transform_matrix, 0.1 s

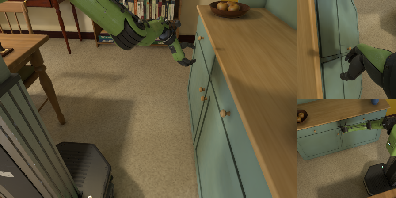R 418 -655 803, 52 -79 -31, -58 -6 -81, 48, tips 15 15 124, 21 78 125, 4 78 125, -12 79 122. Camera -458 -511 1232, 76 7 -64, 9 -100 0
matrix: -0.625 -0.580 0.522 0.418 -0.606 -0.061 -0.793 -0.655 0.492 -0.812 -0.313 0.803; gripper: 0.048; thumb: 0.015 0.015 0.124; index: 0.021 0.078 0.125; middle: 0.004 0.078 0.125; ring: -0.012 0.079 0.122

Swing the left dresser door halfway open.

matrix: -0.626 -0.580 0.521 0.418 -0.602 -0.066 -0.796 -0.655 0.496 -0.812 -0.308 0.780; index: 0.021 0.079 0.125
